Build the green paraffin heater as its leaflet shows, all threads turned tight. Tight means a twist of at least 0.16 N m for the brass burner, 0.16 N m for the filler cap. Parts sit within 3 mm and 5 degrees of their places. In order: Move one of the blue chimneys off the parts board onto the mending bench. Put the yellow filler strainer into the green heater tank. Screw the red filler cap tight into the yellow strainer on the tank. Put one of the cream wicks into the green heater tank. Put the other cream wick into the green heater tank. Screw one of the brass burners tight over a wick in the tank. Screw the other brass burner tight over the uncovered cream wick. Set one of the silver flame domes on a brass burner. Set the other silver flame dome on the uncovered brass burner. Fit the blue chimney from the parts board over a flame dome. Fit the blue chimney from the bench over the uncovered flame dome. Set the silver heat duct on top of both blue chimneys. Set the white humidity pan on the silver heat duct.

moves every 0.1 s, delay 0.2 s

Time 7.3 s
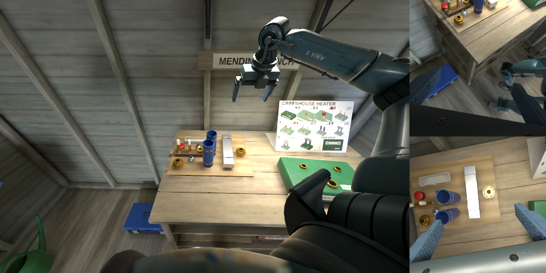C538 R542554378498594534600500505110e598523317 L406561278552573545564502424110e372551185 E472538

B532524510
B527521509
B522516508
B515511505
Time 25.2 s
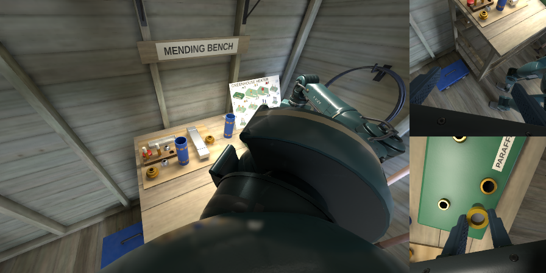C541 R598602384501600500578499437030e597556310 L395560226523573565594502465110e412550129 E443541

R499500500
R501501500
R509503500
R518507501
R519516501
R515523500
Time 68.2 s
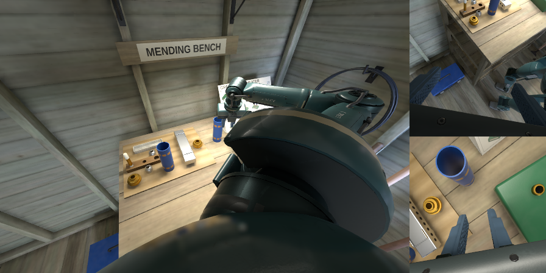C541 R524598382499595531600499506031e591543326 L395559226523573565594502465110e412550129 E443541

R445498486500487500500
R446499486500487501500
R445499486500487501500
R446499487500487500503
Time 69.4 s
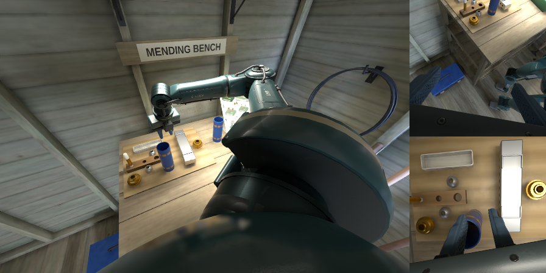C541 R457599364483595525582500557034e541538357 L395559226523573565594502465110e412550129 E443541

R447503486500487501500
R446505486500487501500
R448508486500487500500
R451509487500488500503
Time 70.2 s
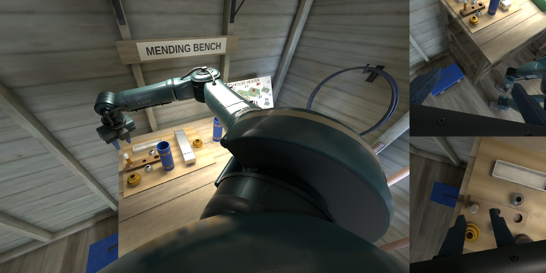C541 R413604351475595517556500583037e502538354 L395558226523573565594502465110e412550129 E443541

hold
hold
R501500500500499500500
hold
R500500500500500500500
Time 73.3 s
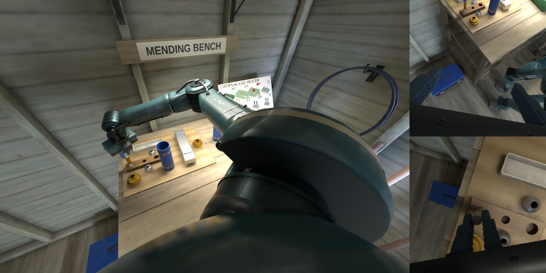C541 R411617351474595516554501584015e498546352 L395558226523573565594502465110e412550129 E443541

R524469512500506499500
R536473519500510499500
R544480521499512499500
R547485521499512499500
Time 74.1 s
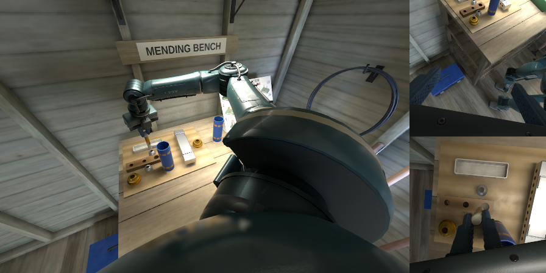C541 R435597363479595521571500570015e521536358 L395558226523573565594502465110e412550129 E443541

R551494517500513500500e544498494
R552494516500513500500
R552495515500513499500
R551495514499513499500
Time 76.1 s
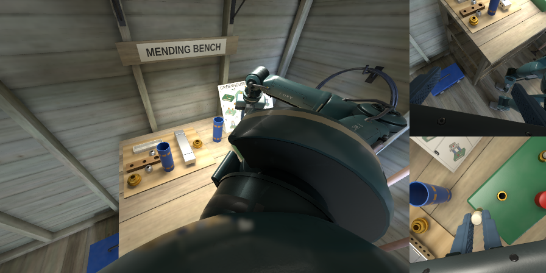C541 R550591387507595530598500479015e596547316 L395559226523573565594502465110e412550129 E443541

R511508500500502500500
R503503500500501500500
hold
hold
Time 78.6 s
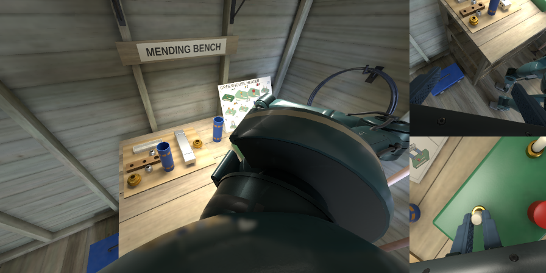C541 R564616388510595530596499473015e599551309 L395559226523573565594502465110e412550129 E443541

R500508500
hold
hold
R500500500500500500513
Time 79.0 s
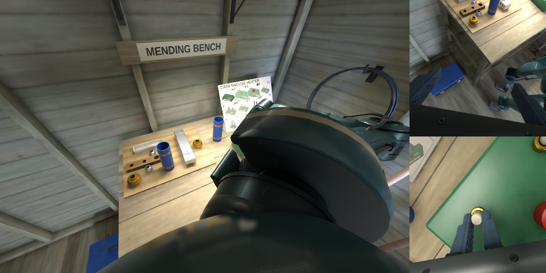C541 R564620388510595530596499473015e598552310 L395559226523573565594502465110e412550129 E443541

hold
hold
hold
hold
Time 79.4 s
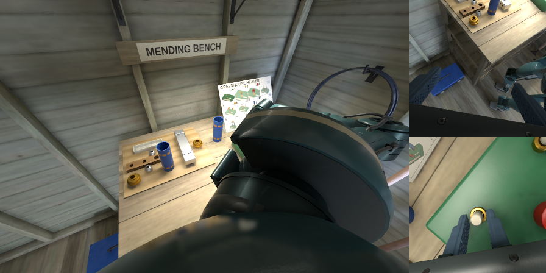C541 R564620388509595530596499473028e598552310 L395559226523573565594502465110e412550129 E443541

hold
R500488500
R499476500500499500500
R492471497500495500500e501496498
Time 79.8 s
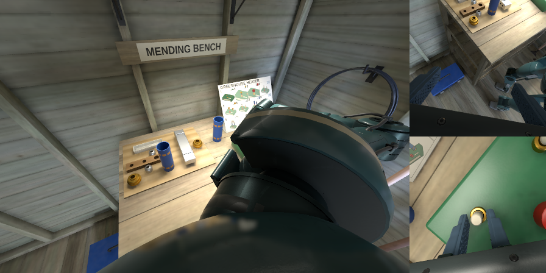C541 R564620388510595530596499473028e598552310 L395559226523573565594502465110e412550129 E443541

R482473493499489500505e501498498
R468477489498481500500
R457480485497474500507
R450484482497470500500e496496511
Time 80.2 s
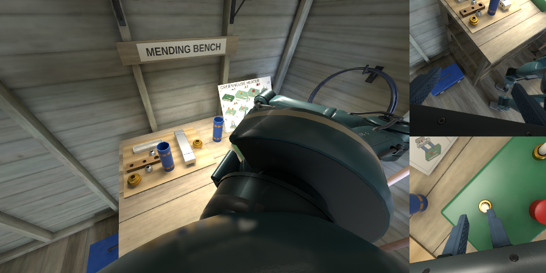C541 R558608387506595530599499484033e599550309 L395559226523573565594502465110e412550129 E443541

R448488481496469500504e494496516
R448490481496468500500e491497520
R448492480496468499504e488497524
R448493481497468499500
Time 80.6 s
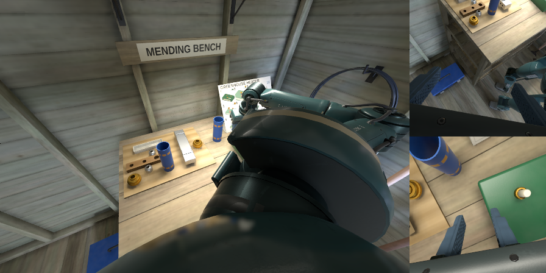C541 R537602379494597525596499527040e597547313 L395559226523573565594502465110e412550129 E443541

R449494480497468498504
R449495480498468498500
R449496480498469498503
R450497481498469498500
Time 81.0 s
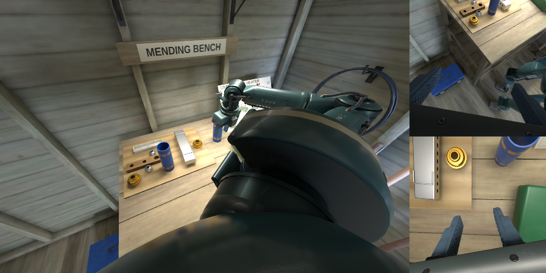C541 R518600371487598517577499564048e591546325 L395559226523573565594502465110e412550129 E443541

R450497481498468498504
R450498480498468497500
R450498480499469497504
R450499481499469497500
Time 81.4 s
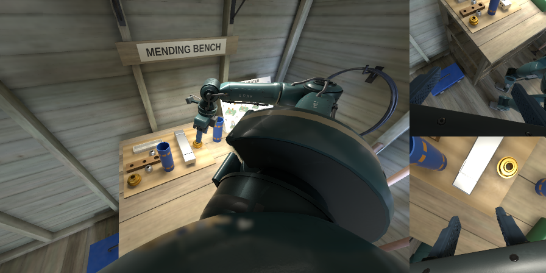C541 R494599361485599506533499594055e578542340 L395559226523573565594502465110e412550129 E443541

R451500481499468497504
R451501481500468497500
R450501482501468498504e443490517 Le500501500
R450502482501468498500e441488512
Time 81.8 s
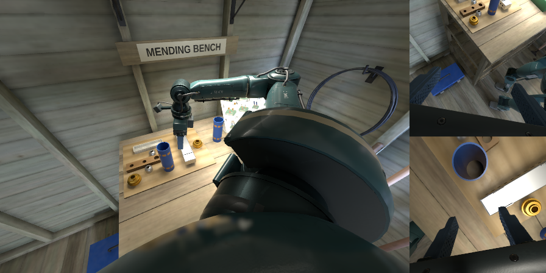C541 R473599352490599498487501599063e557538353 L395559226523573565594502465110e412550129 E443541

R450503482502468498503e441492508 Le499501501
R451505482502468497500
R451507482502468498504
R451509482502469498500
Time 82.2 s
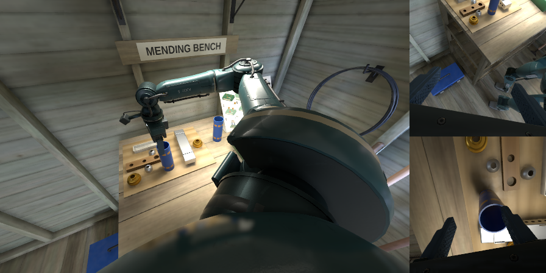C541 R452600344495600496443500582070e532534358 L395559226523573565594502465110e412550129 E443541

R452511483502469498503
R455516484502471499500
R460523486502474500500
R473530491502483500500
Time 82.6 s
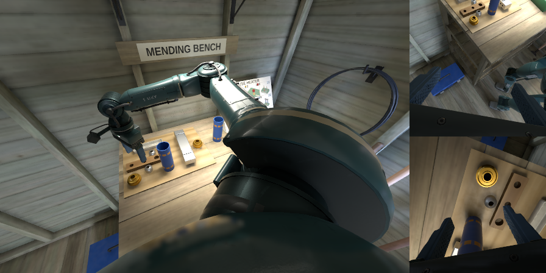C541 R431604336500600497412502548077e506535356 L395559226523573565594502465110e412550129 E443541

R486535496502491500500
R496533500501497501500
R500527500e497510498
R500515501
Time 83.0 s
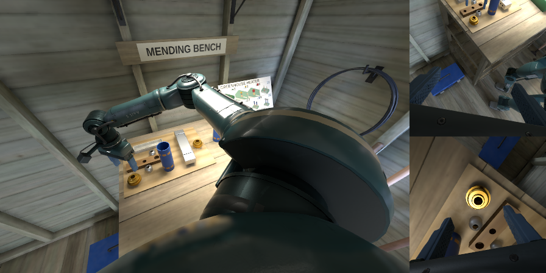C541 R421615333501600499404501528077e492541350 L395559226523573565594502465110e412550129 E443541

R500505500
hold
hold
R500511501
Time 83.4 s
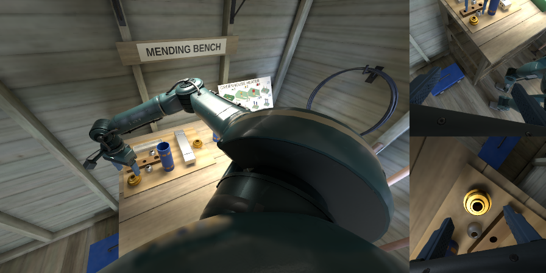C541 R421623333501600500404501527077e491544349 L395559226523573565594502465110e412550129 E443541

R500522500
R501530500
R500531500
R500528500
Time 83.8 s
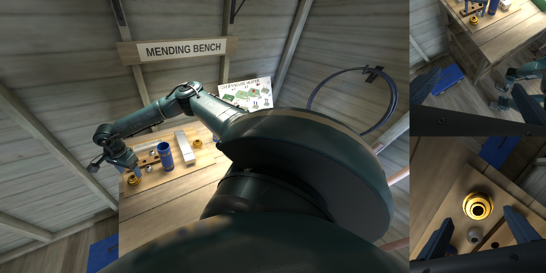C541 R421628333501600499404501528077e490546349 L395559226523573565594502465110e412550129 E443541

R500522500
R500513500
hold
hold
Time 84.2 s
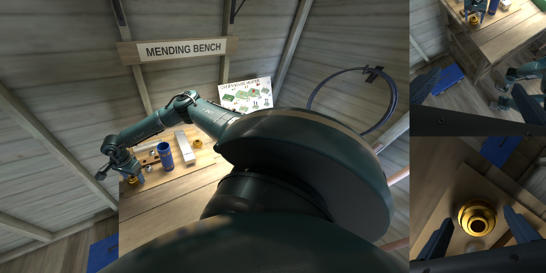C541 R422639332501600499404501528077e489553347 L395559226523573565594502465110e412550129 E443541

R500500500500500500470
hold
hold
hold
hold
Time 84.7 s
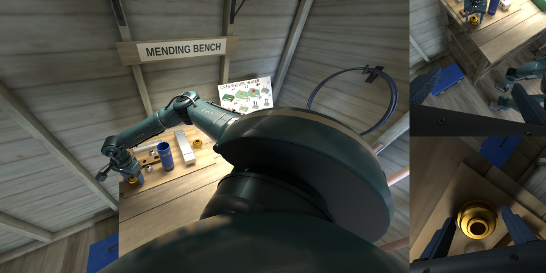C541 R421641332500600499404501527067e488553347 L395559226523573565594502465110e412550129 E443541

hold
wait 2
R502488500
R505477499
R517471496
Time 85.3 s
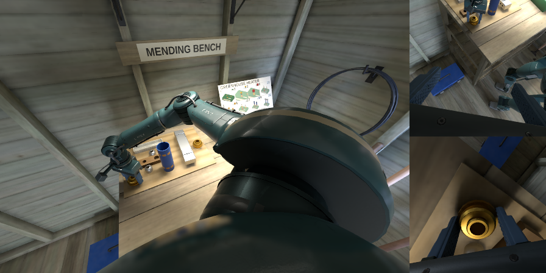C541 R421641332500600499404500527056e488553347 L395559226523573565594502465110e412550129 E443541

R532472493500501500500
R544475492500502500500
R549479493500503499500e542483516
R553483494499503499500e544486513
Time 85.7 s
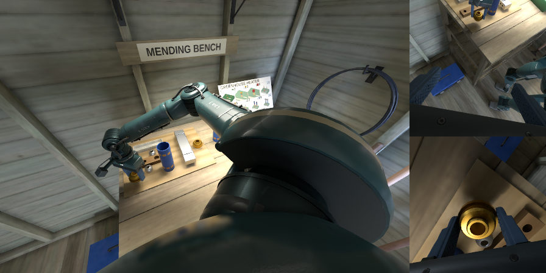C541 R429630331500600500404500528056e496547352 L395559226523573565594502465110e412550129 E443541

R553485496499502500500
R555487498500503500500
R556487499500503499500
R555489501500503499500
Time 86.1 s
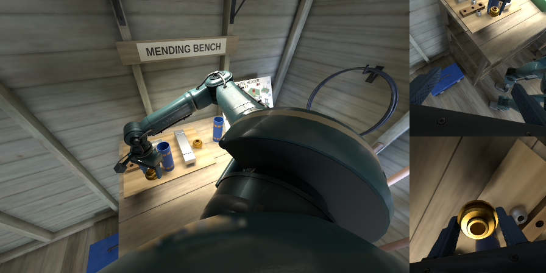C541 R450622329500600499405500531056e516541358 L395559226523573565594502465110e412550129 E443541

R555490503
R555491506500503499500
R555491507500503499500
R554491509500503499500
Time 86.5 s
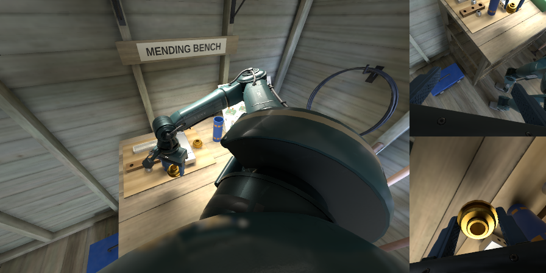C541 R471617329500600500406500535056e541540357 L395559226523573565594502465110e412550129 E443541

R554491511500503500500
R554492512500503500500
R554492513500503499500e558506451
R553492516500503499500e552507447
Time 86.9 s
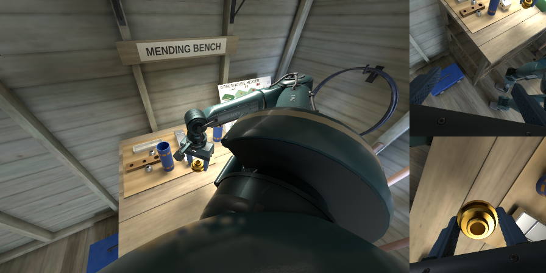C541 R497612334500600500408500539056e569541346 L395559226523573565594502465110e412550129 E443541

R552493518500503500500e542504446
R552494520500503500500e534500448
R551494521500503499500e525501454
R551494523500503499500e518501460
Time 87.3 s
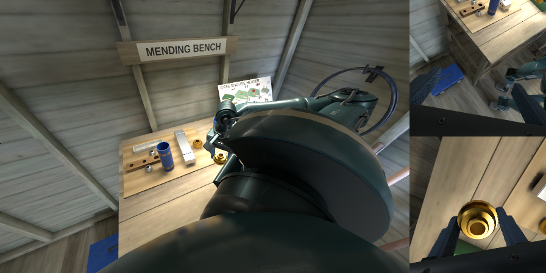C541 R516609340500600500410500543056e592543324 L395559226523573565594502465110e412550129 E443541

R550494525500503500500e513497467
R549495526500503500500e509497474
R548494527500502499500e505499483
R547495529500502499500e503499490
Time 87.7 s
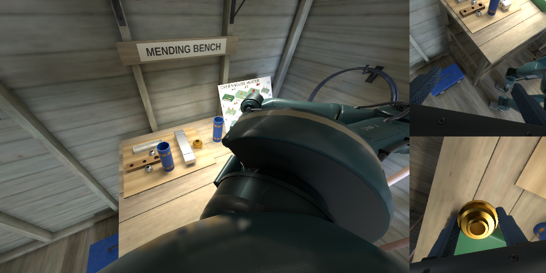C541 R538607349501600500412501547056e601543306 L395559226523573565594502465110e412550129 E443541

R546496532500503499500e501501497
R544496533501503500500
R543496534501503500500
R543497536e496499514
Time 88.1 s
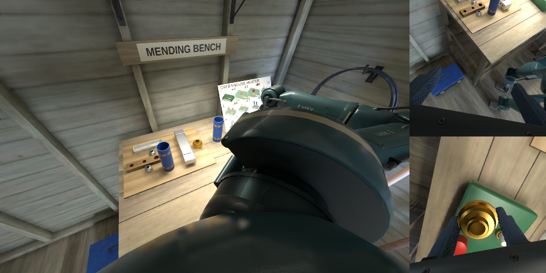C541 R561605363501600499414501551056e602543301 L395559226523573565594502465110e412550129 E443541

R540498537500502499500e493503521
R539499539500503499500
R538500540501503499500
R536502541501502499500
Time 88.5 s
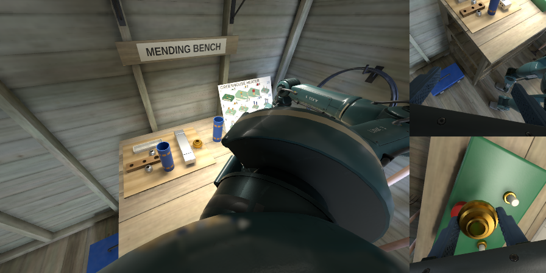C541 R579603379501600499416501554056e600543307 L395559226523573565594502465110e412550129 E443541

R532504540500502499500e480504536
R524508533500502499500
R515510524
R507506513
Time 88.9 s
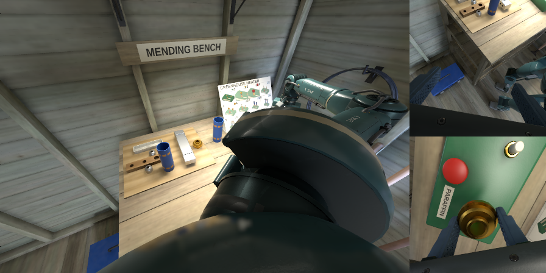C541 R595604395501600499418502557056e594543321 L395559226523573565594502465110e412550129 E443541

R501501505501500500500
hold
hold
hold
